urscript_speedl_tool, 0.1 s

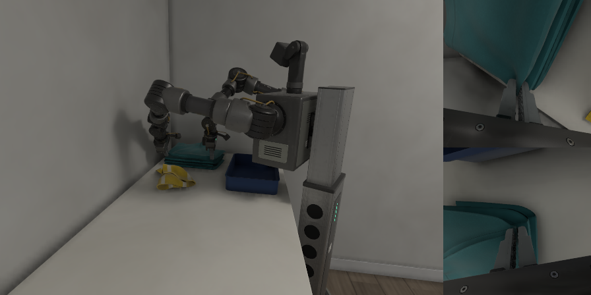R -38 430 1338, 4 95 30, -6 30 -95, 6. L -288 431 1380, 5 79 61, -9 61 -79, 6. Base. Camera 503, 1 27 96, 100 -3 0

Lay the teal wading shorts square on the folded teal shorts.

speedl(in_tool([0.000, 0.015, -0.007, 0.00, 0.00, 0.00]), a=5) # right
rq_move(244) # right
speedl(in_tool([0.000, 0.005, -0.010, 0.00, 0.00, 0.00]), a=5) # left
rq_move(245) # left
set_base([0.000, 0.000, 0.00])
